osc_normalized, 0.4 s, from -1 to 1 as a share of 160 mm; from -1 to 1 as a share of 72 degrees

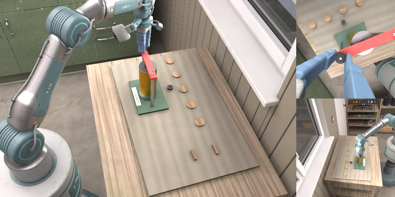R 457 496 255, -3 -6 -100, -45 -89 6, 27. Base. Camera 439 -571 1182, 3 64 -77, 100 -4 0

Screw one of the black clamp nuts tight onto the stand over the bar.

[-0.034, 0.058, -0.001, 0.001, 0.007, -0.679, 0.69, 0.000, 0.000, 0.000]
